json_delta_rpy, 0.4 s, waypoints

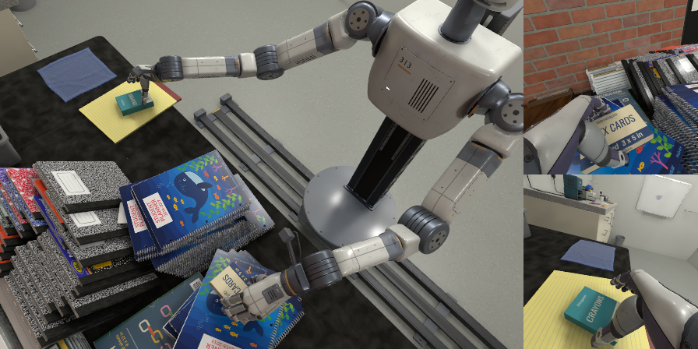R 576 -724 65, 40 -17 -90, -17 -98 11, 96, tips 15 -9 124, 21 102 125, 4 102 125, -13 102 122, -27 101 104. L 778 55 138, 21 -48 -86, -97 0 -24, 73, tips 16 -1 125, 20 -90 126, 4 -89 125, -12 -88 122, -27 -91 108. Base. Camera 936 204 1030, -41 -34 -85, -73 68 8

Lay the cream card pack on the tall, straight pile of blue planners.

{"right": {"position": {"x": -0.4, "y": 0.1, "z": -0.3}, "thumb": {"thumb_x": 0.2, "thumb_y": 0.4, "thumb_z": 0.1}, "index": {"index_x": -0.1, "index_y": -0.8, "index_z": 0.0}, "middle": {"middle_x": 0.1, "middle_y": -0.6, "middle_z": 0.0}, "ring": {"ring_x": 0.0, "ring_y": 0.2, "ring_z": 0.0}, "little": {"little_x": -0.1, "little_y": 0.7, "little_z": -0.1}}, "left": {"position": {"x": -24.1, "y": -75.1, "z": 25.2}, "rotation": {"roll": 0.0, "pitch": -0.2, "yaw": 0.0}, "grip": 0.61, "thumb": {"thumb_x": -4.0, "thumb_y": -23.0, "thumb_z": -1.1}, "index": {"index_x": 0.2, "index_y": 7.3, "index_z": 0.5}, "middle": {"middle_x": 0.0, "middle_y": 3.0, "middle_z": -0.4}, "ring": {"ring_x": -0.3, "ring_y": 2.4, "ring_z": -0.1}, "little": {"little_x": -0.2, "little_y": -0.1, "little_z": -0.3}}, "base": {"forward": 0.0, "left": -0.6, "turn_left": 0.0}}
